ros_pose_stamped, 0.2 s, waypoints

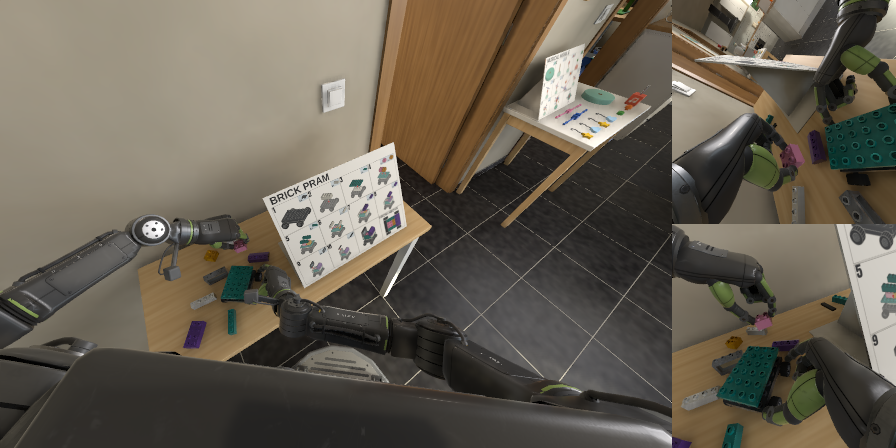R 310 268 792, -2 74 -67, 100 2 0, 53, tips 17 1 124, 15 93 125, 6 44 73, -10 41 65, -22 40 59. L 407 336 853, 27 -1 -96, -45 88 -14, 15, tips 15 -25 124, 15 -66 125, 7 -45 63, -10 -42 56, -22 -41 51. Base. Camera 94 11 1423, 59 6 -81, 11 -99 0
right_pose: {position: {x: 0.3101, y: 0.2678, z: 0.7922}, orientation: {x: -0.639, y: -0.655, z: -0.282, w: 0.288}}
right_gripper: {position: 0.0529}
right_thumb: {thumb_x: 0.0171, thumb_y: 0.0005, thumb_z: 0.1239}
right_index: {index_x: 0.0149, index_y: 0.0932, index_z: 0.1249}
right_middle: {middle_x: 0.0064, middle_y: 0.0438, middle_z: 0.0731}
right_ring: {ring_x: -0.0098, ring_y: 0.0405, ring_z: 0.0648}
right_little: {little_x: -0.0216, little_y: 0.0397, little_z: 0.0588}
left_pose: {position: {x: 0.4066, y: 0.3363, z: 0.8531}, orientation: {x: -0.242, y: 0.960, z: -0.039, w: 0.132}}
left_gripper: {position: 0.0151}
left_thumb: {thumb_x: 0.0153, thumb_y: -0.0255, thumb_z: 0.1245}
left_index: {index_x: 0.0148, index_y: -0.0664, index_z: 0.1253}
left_middle: {middle_x: 0.0068, middle_y: -0.0447, middle_z: 0.0626}
left_ring: {ring_x: -0.0103, ring_y: -0.0420, ring_z: 0.0564}
left_little: {little_x: -0.0217, little_y: -0.0409, little_z: 0.0512}
base: {forward: 0.0000, left: 0.0000, turn_left: 0.000}

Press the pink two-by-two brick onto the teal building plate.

right_pose: {position: {x: 0.3101, y: 0.2673, z: 0.7907}, orientation: {x: -0.640, y: -0.655, z: -0.281, w: 0.287}}
right_gripper: {position: 0.0503}
right_thumb: {thumb_x: 0.0151, thumb_y: 0.0027, thumb_z: 0.1241}
right_index: {index_x: 0.0147, index_y: 0.0914, index_z: 0.1252}
right_middle: {middle_x: 0.0064, middle_y: 0.0438, middle_z: 0.0724}
right_ring: {ring_x: -0.0099, ring_y: 0.0405, ring_z: 0.0642}
right_little: {little_x: -0.0214, little_y: 0.0397, little_z: 0.0589}
left_pose: {position: {x: 0.3695, y: 0.3439, z: 0.8670}, orientation: {x: -0.177, y: 0.973, z: -0.041, w: 0.143}}
left_gripper: {position: 0.0006}
left_thumb: {thumb_x: 0.0165, thumb_y: -0.0431, thumb_z: 0.1201}
left_index: {index_x: 0.0174, index_y: -0.0495, index_z: 0.1204}
left_middle: {middle_x: 0.0068, middle_y: -0.0446, middle_z: 0.0625}
left_ring: {ring_x: -0.0103, ring_y: -0.0435, ring_z: 0.0558}
left_little: {little_x: -0.0215, little_y: -0.0416, little_z: 0.0505}
